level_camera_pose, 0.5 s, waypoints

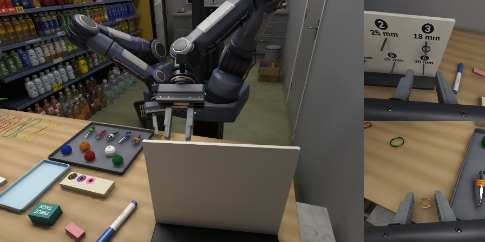R -94 465 726, 13 64 -76, -99 0 -17, 34. L -23 285 430, -11 59 -80, -99 1 14, 36. Camera 487, -2 50 86, 100 5 0
R476616431513564424401500483034 L494571357489559420401501514036

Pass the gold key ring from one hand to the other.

R476618431
